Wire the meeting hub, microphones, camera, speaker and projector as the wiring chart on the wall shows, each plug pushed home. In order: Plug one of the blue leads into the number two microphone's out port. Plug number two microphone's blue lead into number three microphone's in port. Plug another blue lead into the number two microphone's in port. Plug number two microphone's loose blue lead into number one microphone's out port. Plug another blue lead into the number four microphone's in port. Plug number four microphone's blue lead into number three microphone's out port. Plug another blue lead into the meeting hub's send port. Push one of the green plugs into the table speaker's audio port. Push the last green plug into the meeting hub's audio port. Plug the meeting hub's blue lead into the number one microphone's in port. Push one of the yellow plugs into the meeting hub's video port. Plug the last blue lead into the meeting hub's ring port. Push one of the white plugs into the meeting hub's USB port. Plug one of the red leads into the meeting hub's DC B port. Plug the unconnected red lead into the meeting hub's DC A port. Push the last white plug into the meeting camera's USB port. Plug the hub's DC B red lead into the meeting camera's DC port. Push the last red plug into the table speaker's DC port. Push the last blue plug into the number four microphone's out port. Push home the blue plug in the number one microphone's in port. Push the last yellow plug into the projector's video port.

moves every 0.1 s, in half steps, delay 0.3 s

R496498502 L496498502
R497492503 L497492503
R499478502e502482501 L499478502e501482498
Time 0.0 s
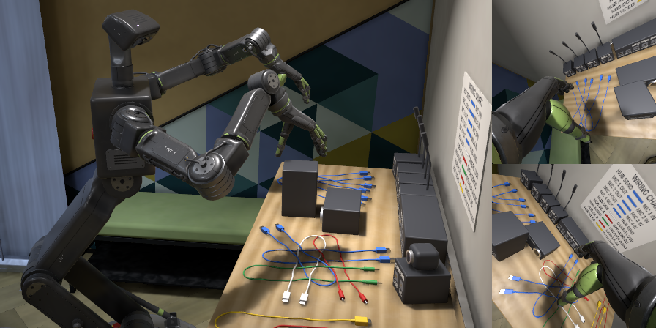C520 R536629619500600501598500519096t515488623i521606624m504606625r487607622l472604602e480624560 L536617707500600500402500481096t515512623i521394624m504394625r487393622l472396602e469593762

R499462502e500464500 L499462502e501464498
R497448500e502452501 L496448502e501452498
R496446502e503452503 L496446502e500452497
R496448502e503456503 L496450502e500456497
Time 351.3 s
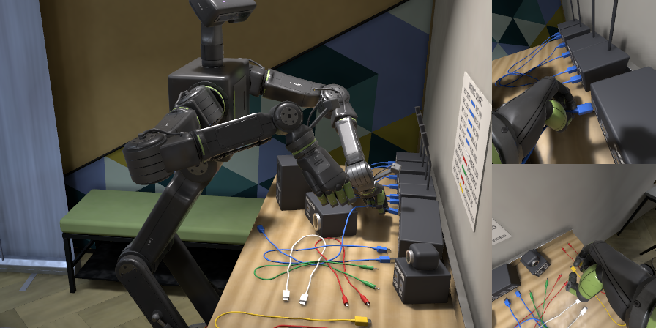C520 R554628537539583540542523412005t518532606i518562607m507543574r490541566l479539559e453599522 L610695657541591494482502402000t512449600i521463599m507455563r490457556l478458551e571614695

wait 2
L534484500500498497500t510484487i502511489m500500501r500500501
L526486501500502497500t507497497i500499499m500501505r500500503l500500502
L516490503498502499500t503512504i498482507m500499507r500502508l501503505
L506494502497504500500t503518506i498476508m500501509r500502505l501503507
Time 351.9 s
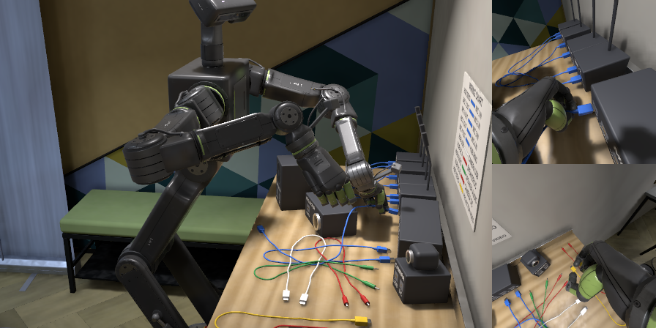C520 R554628537539583540542523412005t518532606i518562607m507543574r490541566l479539559e453599522 L610695657541591494483502402000t512449600i521463599m507455563r490457556l478458551e571614695

L497498503499504502500t504520506i497475509m500501507r500501503
L492500503500504503500t507519506i498483507r500500502l500500504
L493494502502504501500t510513503i499496502l500500502
L499488504500504500500i499501500r500500502
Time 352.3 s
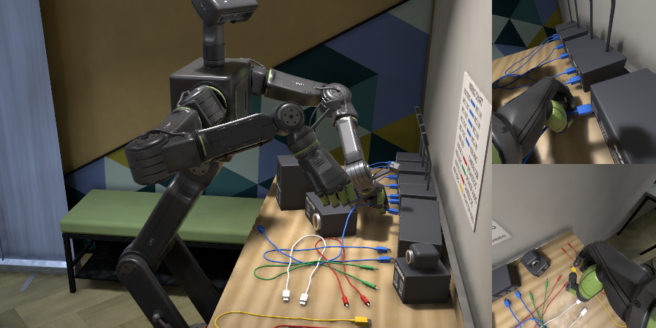C520 R555628537539583540542523412005t518532606i518562607m507543574r490541566l479539559e453600522 L611695656543590492479502402000t510455602i521455601m507455570r490459562l479461556e572613697

L502490504t506502500r500500502
Lt504499499
Lt504497498
Lt503496497
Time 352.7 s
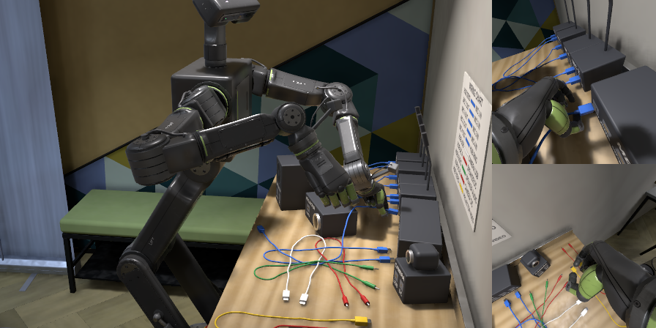C520 R555628537538583540542523412005t518532606i518562607m507543574r490541566l479539559e452600522 L610695657541591491475502403013t518475608i518438608m507456574r490459564l478461559e572613698

Lt503495497
Lt502495497
L502490501t502495497
hold
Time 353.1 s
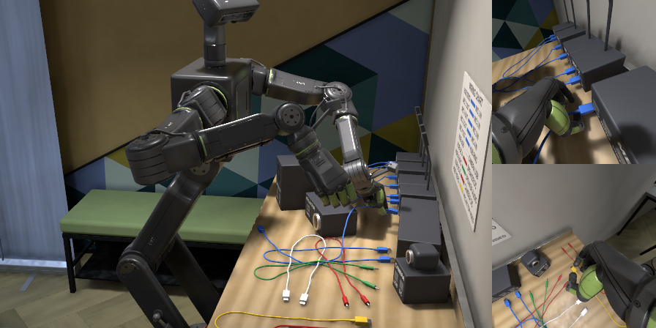C520 R555628537539583540542523412005t518532606i518562607m507543574r490541566l479539559e452600522 L610695657541591491475502403011t519473607i518438608m507456574r490459565l479461560e572613699

Lt500494499i500505500
Lt499495500
L502492504500502500500i501505500
Lt501495499i501505500
L499494507498502499500i500505500
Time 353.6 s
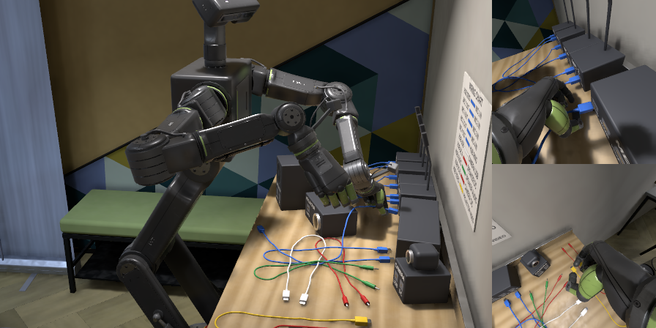C520 R555628537538583540542523412005t518532606i518562607m507543574r490541566l479539559e452600522 L610695657541591491475502403007t518470607i518439608m507456574r490459565l479461560e572613698

L499494507498502499500t501495498i500505500
Lt501499498i500505499
Li501505499
Lt502495497i501502499
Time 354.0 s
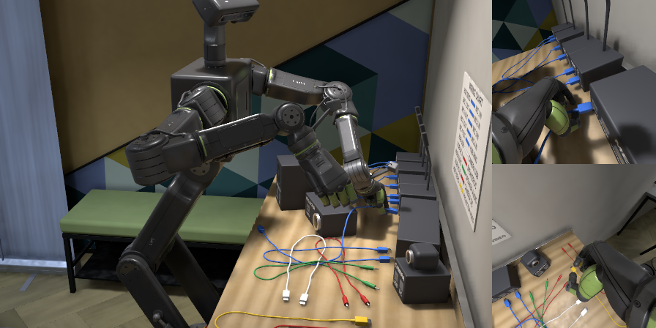C520 R555628537539583540542523412005t518532606i518562607m507543574r490541566l479539559e452600522 L610694657541591490473502404002t516468608i519446608m507456574r490459565l479461560e572612699

Lt502487493i501507495m500500498r500500499l500500498
Lt504479488i503513490m500500497r500500497l501500497
Lt505474483i504517485m500500497
Lt505475484i503516487m500500497r500500497l501499497
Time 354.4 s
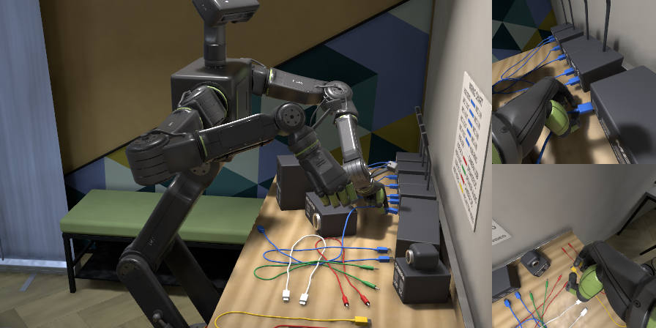C520 R555628537538583540542523412005t518532606i518562607m507543574r490541566l479539559e452600522 L610694657541591490473502404000t516468608i520451607m507456574r490459565l479461560e572612699

Lt505477486i504516487m500500497r500500497
Lt505481489i504515488m500500497l500500498
Lt505481488i504515486m500500497r500500497l500500498
L502492501500502500500t505480487i504516485m500500497
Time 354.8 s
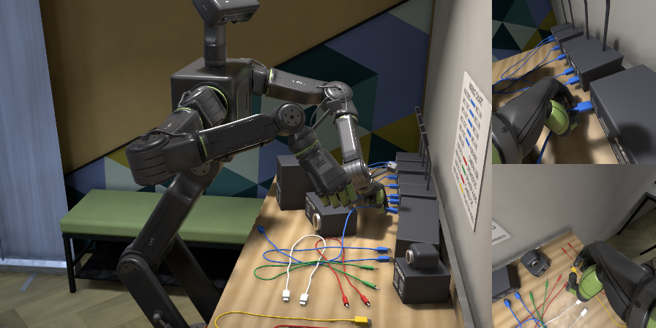C520 R555628537538583540542523412005t518532606i518562607m507543574r490541566l479539559e452600522 L610695657541591490473502404000t516462605i520453606m507456570r490459562l479461556e572612699

L501492498t505479487r499499498l500499499
L505490497t505479486i504517484
L510490495497498500500t505481488i504515486
L515488495497494500500t505484490i503513488r500499500
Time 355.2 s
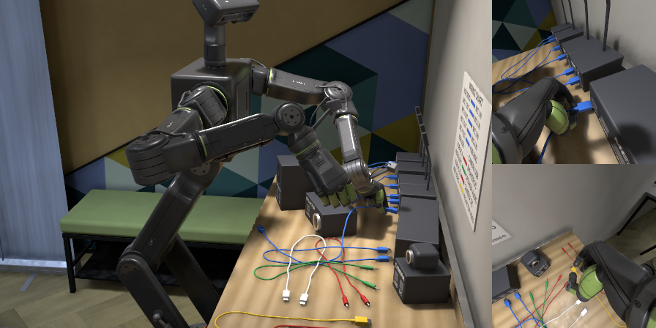C520 R555628537538583540542523412005t518532606i518562607m507543574r490541566l479539559e452600522 L610695657541591490472502404000t515461606i520454607m507456567r491459559l479460554e572612699

L521486494498494499500t505487493i502511491m500500501r500500501l500500501
L526486494498494499500t505490495i502508493m500500502
L529484494498492499500t506492496i502507495r500500502l501500502
L522484493498494499500t507493496i501506495m499500502
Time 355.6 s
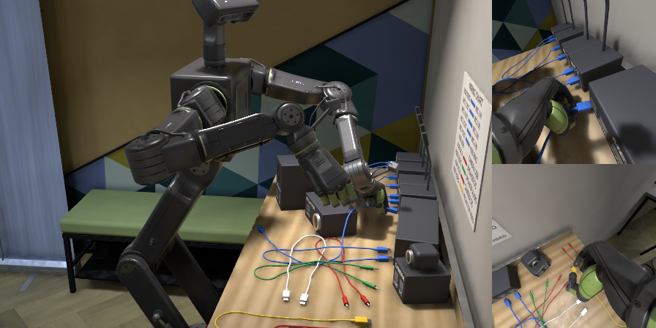C520 R555628537539583540542523412005t518532606i518562607m507543574r490541566l479539559e452600522 L610694657541591491474502403000t514460606i520453607m507456566r490459558l478460553e572612698

L522482493497496497500i501507495
L525482493498496499500t509492496
L526484494498494499500t510492496i502508495m500500501
L526484494498498499500
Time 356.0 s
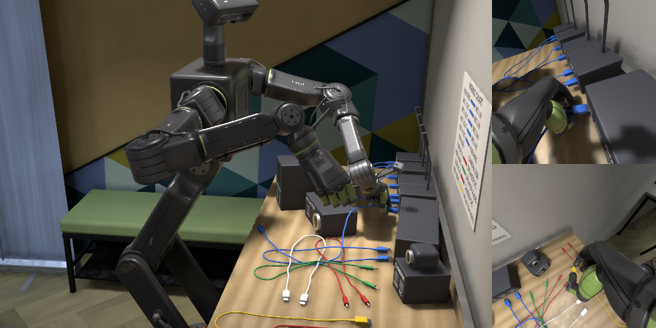C520 R555628537538583540542523412005t518532606i518562607m507543574r490541566l479539559e453600522 L613694656541591493478502402000t509458604i520455605m507456568r490459560l479460555e571613696

L528486492498502499500t512491496i502509494
L528484492498498499500
L526482494498490499500t512490495i502509493
L525482493497488500500t512489494i502510492m500500499
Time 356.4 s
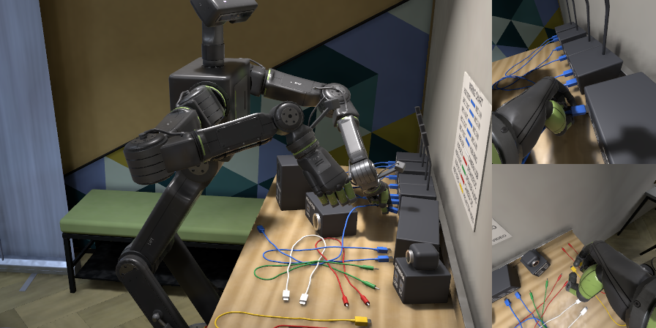C520 R554628537539583540542523412005t518532606i518562607m507543574r490541566l479539559e452600522 L613694656542591494480502402000t507457604i520455606m506457569r490458561l479460555e571613695

hold
L526484494
Lt513488494i503511491l500500499
hold
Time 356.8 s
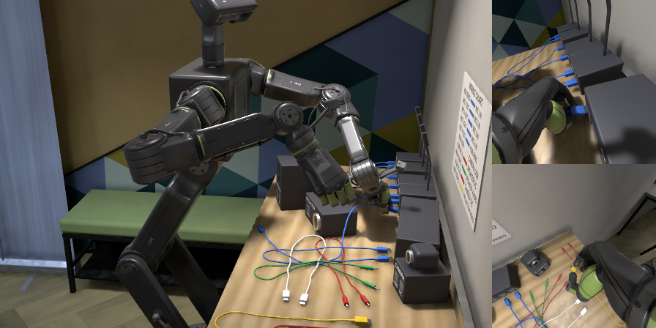C520 R554628537539583540542523412005t518532606i518562607m507543574r490541566l479539559e452600522 L614694656542591495484502401000t506457603i520455606m506457569r490458561l479460555e571614694

Lt513487493i503512490r500500499
hold
Lt513486492i503512489m500499499
hold
L526486494t513486491i503513488
L529488494
L529490494t514485491i504514488l500500499
L531490492
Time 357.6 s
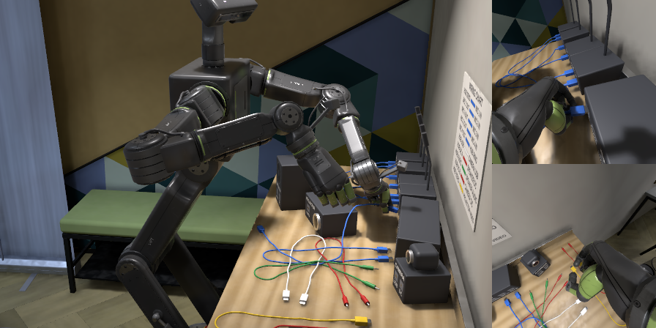C520 R554628537539583540542523412005t518532606i518562607m507543574r490541566l479539559e452600522 L614693656542591495485502401000t506455603i520456605m506456567r490458560l479460554e571614694

Lt514485490i504515487m500500499r500500499
hold
Lt514485490i504515486
hold
